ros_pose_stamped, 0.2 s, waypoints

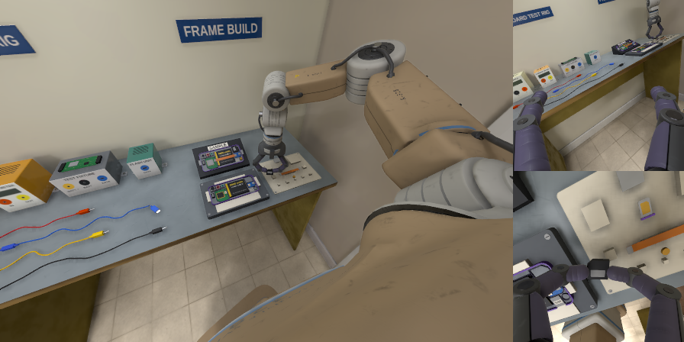R 420 -365 861, 0 0 -100, -65 -76 0, 20, tips 0 -19 130, 0 17 131. L 171 483 980, 72 -70 -7, -69 -68 -25, 126, tips 0 75 146, 0 -74 147. Base. Head -37 45. Camera 87 -48 1332, 56 -42 -71, -60 -80 0
right_pose: {position: {x: 0.4196, y: -0.3648, z: 0.8605}, orientation: {x: 0.938, y: -0.348, z: 0.001, w: 0.001}}
right_gripper: {position: 0.0197}
right_thumb: {thumb_x: 0.0000, thumb_y: -0.0190, thumb_z: 0.1301}
right_index: {index_x: 0.0000, index_y: 0.0173, index_z: 0.1308}
left_pose: {position: {x: 0.1710, y: 0.4833, z: 0.9798}, orientation: {x: 0.637, y: -0.360, z: 0.659, w: 0.173}}
left_gripper: {position: 0.1261}
left_thumb: {thumb_x: 0.0000, thumb_y: 0.0746, thumb_z: 0.1460}
left_index: {index_x: 0.0000, index_y: -0.0741, index_z: 0.1465}
base: {forward: 0.0000, left: 0.0000, turn_left: 0.000}
head: {pan: -0.647, tilt: 0.794}

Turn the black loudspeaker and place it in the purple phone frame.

right_pose: {position: {x: 0.4246, y: -0.3498, z: 0.8655}, orientation: {x: 0.908, y: -0.419, z: 0.001, w: 0.001}}
right_gripper: {position: 0.0048}
right_thumb: {thumb_x: 0.0000, thumb_y: -0.0149, thumb_z: 0.1280}
right_index: {index_x: 0.0000, index_y: 0.0115, index_z: 0.1279}
left_pose: {position: {x: 0.1707, y: 0.4832, z: 0.9803}, orientation: {x: 0.637, y: -0.360, z: 0.660, w: 0.173}}
base: {forward: 0.0003, left: 0.0001, turn_left: 0.001}
head: {pan: -0.645, tilt: 0.794}
